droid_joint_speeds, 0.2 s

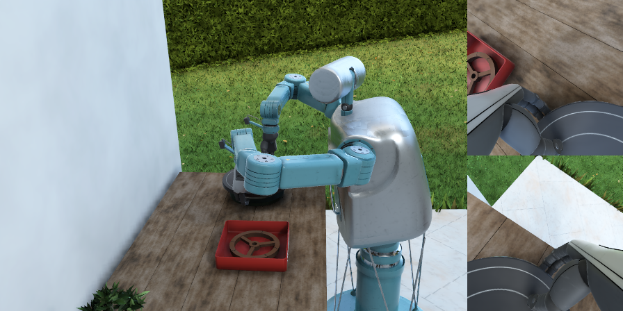R joints 122 47 -99 129 -80 80 1, 432 -121 62, 12 66 -74, -13 -73 -67, 40, tips 15 19 124, 24 75 125, 6 74 125. L joints 117 39 -95 115 101 -84 155, 469 92 63, -11 -66 -74, -12 -73 67, 41, tips 15 -19 124, 24 -74 125, 6 -75 125. Torso joints 160. Base. Camera 208 1506 800, 19 -90 -38, -98 -18 -6

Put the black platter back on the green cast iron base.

[0.04, 0.27, 0.01, 0.10, 0.05, 0.08, -0.17, 0.58, 0.000, 0.000, 0.000, 0.000, 0.000, 0.000, 0.000, 0.000, 0.000, 0.07, 0.20, -0.07, 0.00, 0.05, -0.01, -0.21, 0.58, 0.000, 0.000, 0.000, 0.000, 0.000, 0.000, 0.000, 0.000, 0.000, 0.008, 0.000, 0.000, 0.00]
